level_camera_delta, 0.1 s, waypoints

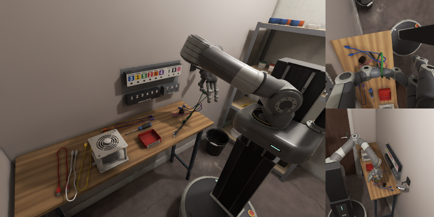R 333 500 988, -4 100 -4, 41 -2 -91, 0, tips 0 -8 155, 30 94 177, 0 13 157, -30 94 177. Base. Camera 1562, 4 55 84, 100 -7 0

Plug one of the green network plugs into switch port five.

R500467500504500492501t500517489i500500500m500471482r500500500 B500500500
